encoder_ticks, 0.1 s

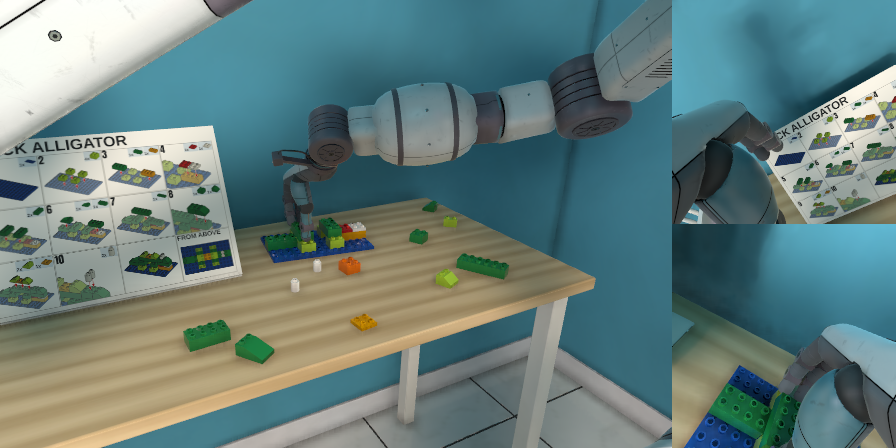R joints 59 23 -75 82 16 -70 78, 754 -24 792, 4 0 -100, 98 -21 4, 62, tips 21 17 153, 29 99 155, 5 99 154. L joints 33 53 -3 112 50 -89 20, 637 451 1133, 0 0 -100, -100 0 0, 119, tips 21 14 152, 30 -130 154, 6 -130 154. Torso joints 560. Base. Camera -151 461 1199, 78 -50 -37, -53 -85 1
2715,2312,1196,2984,2229,1248,2933,62,21,17,153,29,99,155,5,99,154,2425,2655,2012,3326,2620,1039,2272,119,21,14,152,30,-130,154,6,-130,154,560,0,0,2048

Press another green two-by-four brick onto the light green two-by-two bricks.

2715,2311,1196,2982,2230,1248,2931,65,21,15,153,29,101,155,5,102,154,2424,2654,2011,3325,2619,1040,2271,119,21,14,152,30,-130,154,6,-130,154,561,0,0,2048
